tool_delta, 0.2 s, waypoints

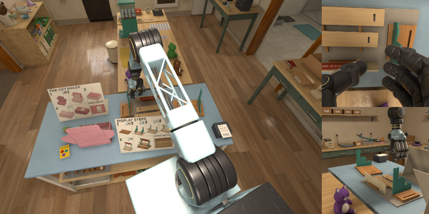R -198 974 850, -8 100 -2, -99 -8 -15, 26, tips 0 -26 176, 30 24 178, 0 24 178, -30 24 178. Camera 1214, 0 80 59, 100 0 0

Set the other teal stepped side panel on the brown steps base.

R493546502500500499501t500500500i500500500m500500500r500500500
